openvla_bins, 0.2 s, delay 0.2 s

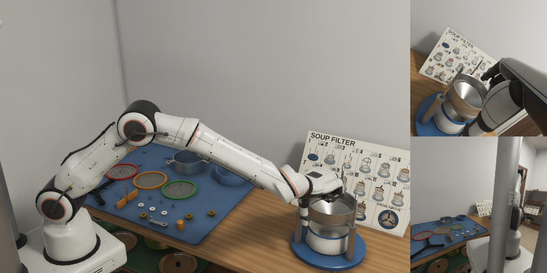R 358 210 1440, 30 70 65, 63 -66 41, 100, tips 21 -16 175, 22 148 177, 9 62 107, -14 57 94, -31 55 85. Base. Camera 1036, -4 -90 -42

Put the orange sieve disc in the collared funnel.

127 117 123 128 128 129 159 128 139 129 128 121 130 128 128 128 128 128 128 128 128 128 128 128 128
